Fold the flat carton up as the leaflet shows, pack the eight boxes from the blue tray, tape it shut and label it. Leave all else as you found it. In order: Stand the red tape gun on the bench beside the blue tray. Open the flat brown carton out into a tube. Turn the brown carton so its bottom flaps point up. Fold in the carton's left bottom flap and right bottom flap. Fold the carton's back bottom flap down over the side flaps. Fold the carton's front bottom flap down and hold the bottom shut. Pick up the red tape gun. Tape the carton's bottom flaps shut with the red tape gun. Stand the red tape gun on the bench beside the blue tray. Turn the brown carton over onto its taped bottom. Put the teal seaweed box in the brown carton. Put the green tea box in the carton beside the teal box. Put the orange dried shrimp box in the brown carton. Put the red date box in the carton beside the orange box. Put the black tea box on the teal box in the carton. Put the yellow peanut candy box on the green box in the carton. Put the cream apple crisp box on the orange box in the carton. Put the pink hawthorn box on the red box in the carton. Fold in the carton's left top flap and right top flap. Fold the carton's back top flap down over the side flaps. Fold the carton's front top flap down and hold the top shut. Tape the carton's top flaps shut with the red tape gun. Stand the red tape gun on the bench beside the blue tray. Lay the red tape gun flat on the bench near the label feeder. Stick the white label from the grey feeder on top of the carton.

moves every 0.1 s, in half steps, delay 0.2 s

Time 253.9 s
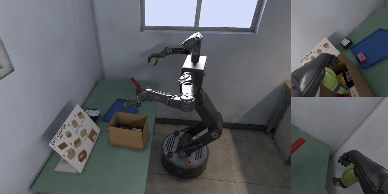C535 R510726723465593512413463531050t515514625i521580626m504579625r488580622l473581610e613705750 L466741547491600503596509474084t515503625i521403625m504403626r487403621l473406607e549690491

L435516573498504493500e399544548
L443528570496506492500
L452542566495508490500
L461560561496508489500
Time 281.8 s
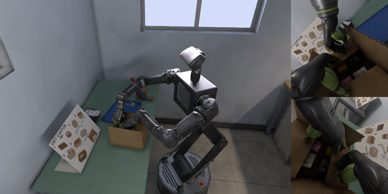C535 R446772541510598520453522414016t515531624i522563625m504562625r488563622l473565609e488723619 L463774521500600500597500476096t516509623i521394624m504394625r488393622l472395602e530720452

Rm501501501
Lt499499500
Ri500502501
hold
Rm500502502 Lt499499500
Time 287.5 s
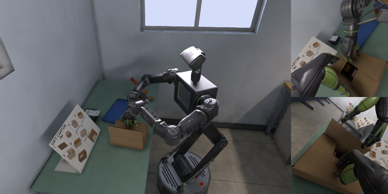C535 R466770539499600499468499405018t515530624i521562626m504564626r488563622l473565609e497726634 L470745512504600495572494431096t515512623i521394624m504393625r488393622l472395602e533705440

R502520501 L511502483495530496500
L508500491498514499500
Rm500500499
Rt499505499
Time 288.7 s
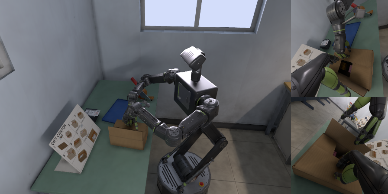C535 R466770539500600500468500405017t515531625i521562626m504562625r488563622l473565609e497726633 L472746509505599491557490418096t515512623i521394624m504393625r488393622l472395602e534705440

hold
Rt499505499 L509500492498516499500t500488501i500510501m500511500r500510500l500508504
L516502485496530499500t500487501i500512501m500513500r500512500l500509505
L518504481494536498500t500486501i500514501r500511500
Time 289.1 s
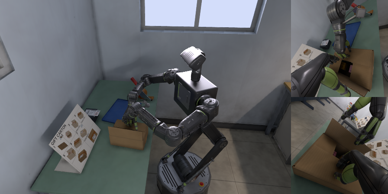C535 R466770539500600500468500405017t515531625i521562626m504562625r488563622l473565609e497726633 L472746509505599491555490417096t515512623i521394624m504393625r488394622l472395602e534705440

L517504483494536498500i500512500m500512500r500511500l501506503
Rt499506499 L517502486496536499500t500490500i500512500m500512500r500512500l501509503
L519502484496534499500t500492499i500511500m500512500r500511500l500511503e501496498
L518502481494534498500t500500498i500505500m500505500r500504500e497490500
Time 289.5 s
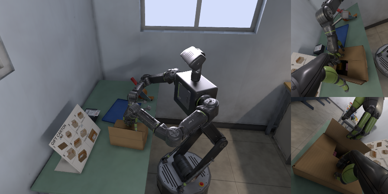C535 R466770539500600500469500405017t515531625i521562626m504562625r488563622l473565609e497726633 L476747505503599486531486406070t515496627i521412626m504409625r488409622l472405607e534706439

L517504483494534498500t500499499i500503500m500505500r500505500l500505500
L516510487497530497500t500491499i500506499m500503499l500504500
L512518489498524499500t500497500i500501500m500503500
L507528498498514499500t500499500i500501500
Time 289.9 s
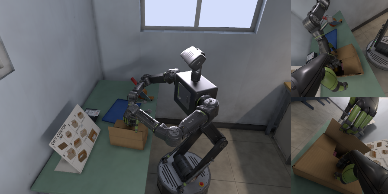C535 R466770539500600500468500405016t515531625i521562626m504562625r488563622l473565609e497726633 L480748502500598482506482402057t515491624i521420625m504419625r488418622l473416609e534705439

Rt499506498 L505534510t500499500i500498500
L508526525t500498500i500499500
L509514536
L509512542503500500500
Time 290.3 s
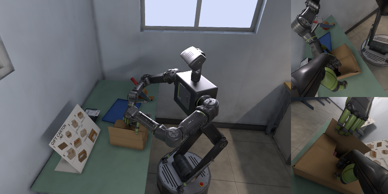C535 R466770539500600500468500405016t515531624i521562626m504562625r488563622l473565609e497726633 L481754503500598481497481402051t515487624i521422625m504421625r488420622l472418610e533709441

Rt500507499 L509516542507500501500
L509520539513500500500
L510524537518500500500t501493500
L510532535527500499500t501490500
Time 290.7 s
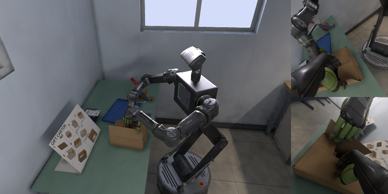C535 R466770539500600500468500405017t515530624i521562625m504562625r488563622l473565609e497726633 L483757511499599484497484401056t514492624i521421625m504421625r488420622l472418610e532712444

L509540529528500501500t502487500
L507546522521500500500t502487500
Rt500507499 L506550518511500499500t502489500e510530506
Ri501500500 L507548514501504498500t502491500
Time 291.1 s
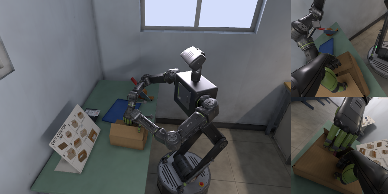C535 R466770539500600500468500405016t515531624i521562625m504562625r488563622l473565609e497726633 L485763519499600501497501400052t514488624i521421625m504421625r488420622l472418610e535721444

L508544509494506500500t502491500
L505530507
L503516500498502499500
Ri499500500 Lt502493499
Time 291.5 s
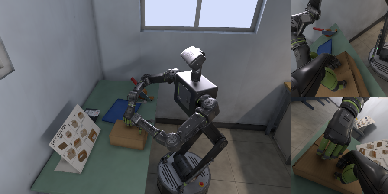C535 R466770539500600500468500405016t515531624i522562625m504562625r488563622l473565609e497726633 L486770522499600500494500400049t515485625i521421625m504421625r488420622l472418610e535723446

hold
R500514500t500501499i499506500m500506500r500505500l500506500 Li500498500m501498500
R500488500t500486499i500517500m500517500r500515500l500514500 L503516497t501497500
R502454501497502500500t501480499i500519500m500517500l499517500 Lt501498500i501498501
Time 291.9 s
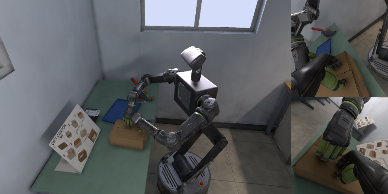C535 R466770539500600500469500405016t515532624i521562625m504562625r488563622l473565609e497726633 L486770522499600500494500400045t516482624i521422625m504422625r488420622l472418610e535723446

R501422511491512495500t500480500m500514500r500513500l500514500 Lt501499500i500498501
R506414526483522489500r500508500 Lt500501501i500498501
R514422546478526486500t500496501
R518436562477526483500 Lt499502500m499500500
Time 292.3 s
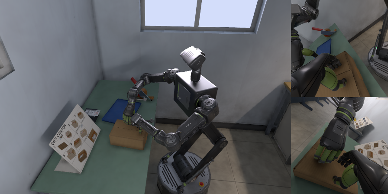C535 R466759540503600496463497407053t515513624i521581626m504581625r488579622l472583610e498721638 L486770522500600501494500400045t516481624i521422625m505420625r488420622l472418610e535723446

R519450574477524483500 Lt499503500i500496500
R519460579479524485500 Lt499503500m500501500
R521468583479526485500 Lt499503500
R524476586480526483500 Lt499504501i500494501
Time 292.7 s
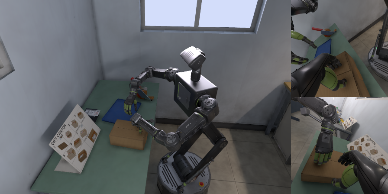C535 R470746554511597477445486418056t515511625i521582625m504582625r488583622l472585610e512707656 L486770522500600500494500400046t516483624i521423625m504420625r488420622l472418610e535723446

R524484586480524483500e596380547 Lt498504501
R520488588479526485500e595404528 Lt498505501i500493501
R516490590479528485500e598442523
R517492588479526485500 Lt498506500i500492500
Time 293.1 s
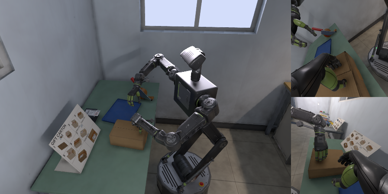C535 R476742572515590459429482432056t515511625i521582625m504582625r488583622l472585610e533683666 L486770522500600500494500400045t516483624i521423625m504421625r488420622l472418610e535723446

R518496586479526485500 Lt498507500
R521500589479526485500e602524513 Lt498508500i501492500
R521502589479524485500e600546509
R520504588480524483500e591556501 Lt498508501i501493501
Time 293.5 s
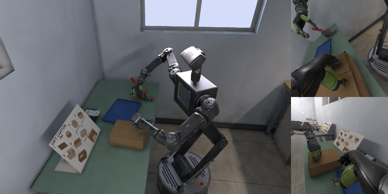C535 R480740592514580442415480452056t515511625i521582625m504582625r488583622l472585610e556682670 L486770522500600500494500400047t515483624i521421625m504421625r488420622l472418610e535723446

R518506586480524483500e580558495
R517506588479524485500e577562489 Lt498508501e502504501
R516508587479526485500e567566483 Lt498508500i500495500
R514510588480526483500e555560481
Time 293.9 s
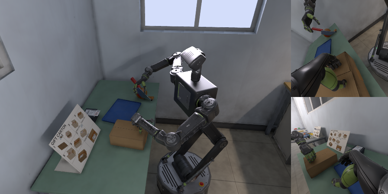C535 R485740611510568427405484472056t515511625i521582625m504582625r488583622l472585610e575695668 L486770522500600500494500400050t515486625i521419626m504421625r488420622l472418610e535723446

R514510588480524483500e540538484 Lt499507500i500496500
R514512588479524485500e527514489
R512512588479526485500e519520490
R509514589479526485500e515534489 Li501497500
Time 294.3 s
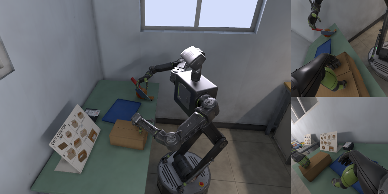C535 R488742630502554416401492493056t515511625i521582625m504582625r488583622l472585610e585704665 L486770522500600500494500400051t514486625i521419625m504421625r488420622l472418610e535723446

R506516586479526485500e506530492 Lt500506500
R506518586480526483500e500530494 Lt501498500i500501500m500501500
R503516586482524484500e494532495 Lt501489499i500505500m500502500
R500518587480524486500e484536497 Lt502482497i500509499m500504499
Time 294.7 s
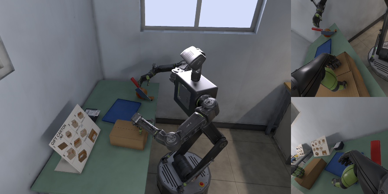C535 R490745650489540409401504513056t515511625i521582625m504582625r488583622l472585610e587710662 L486770522500600500494500400053t514488625i521419625m504421625r488420622l472418610e535723446

R494520584479526485500e476540498 Lt502480497i500510499m500504499
R490522583479526485500e467540498 Lt501486498m500502500
R480524580480526486500e455540501 Lt500499500i500507500m500499500
R471524575480526486500e445538503 Lt500506501i500504500
